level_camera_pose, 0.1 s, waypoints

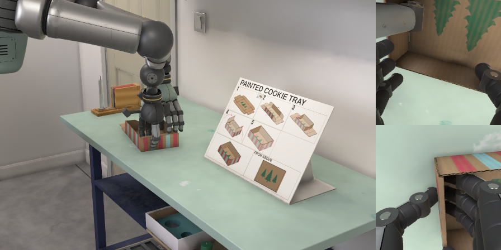R -117 603 1586, -3 100 8, -38 -9 92, 0, tips 0 -7 141, 23 10 146, 0 10 146, -23 10 146. L -70 576 1676, 11 97 -20, -45 22 86, 95, tips 0 54 145, 23 -57 145, 0 -59 145, -23 -52 147. Base. Camera 628, 0 32 95, 100 0 0
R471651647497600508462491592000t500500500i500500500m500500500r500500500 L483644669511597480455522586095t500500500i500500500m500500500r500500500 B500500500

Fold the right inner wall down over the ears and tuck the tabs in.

R471652646496600508462491592000t500522487i500483492m500482491r500482491 L482648670509598483454519587081i500506503m500510502
